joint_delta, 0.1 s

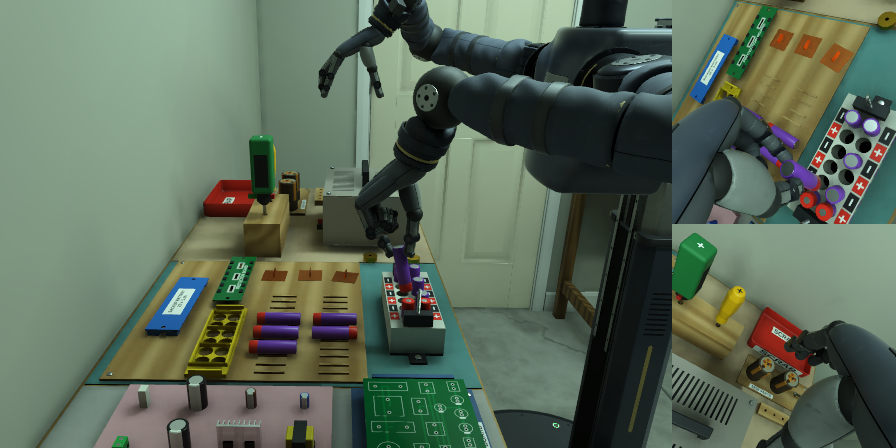R joints 100 47 -71 121 -106 98 -110, 484 -155 287, 0 0 -100, 100 0 0, 96, tips 15 -12 123, 21 106 124, 4 106 125, -13 107 122, -28 104 102. L joints 77 86 -73 128 86 -70 16, 398 318 131, -22 8 -97, -87 44 23, 5, tips 14 -33 125, 15 -62 126, 7 -44 68, -10 -41 60, -21 -41 54. Torso joints 687. Base. Camera 443 1026 430, 6 -93 -35, -100 -6 1

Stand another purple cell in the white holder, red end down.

L488508492509482520502495t500495499i501505499m500500500r500500500l501500500 B500500500
